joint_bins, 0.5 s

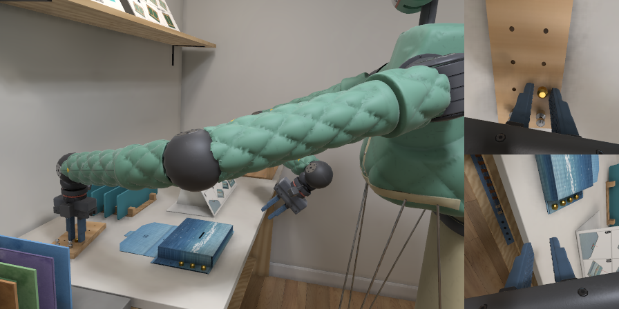R joints 70 25 -119 140 11 -109 32, 449 -20 84, 71 -3 -71, 71 -3 71, 24. L joints 72 29 -87 60 78 -77 -60, 980 239 34, 0 0 -100, -100 4 0, 23. Torso joints 767. Base. Camera 357 1085 517, 19 -96 -22, -98 -21 5

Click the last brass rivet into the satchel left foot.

128 128 128 128 128 128 128 55 128 127 128 127 128 128 127 0 128 128 128 128
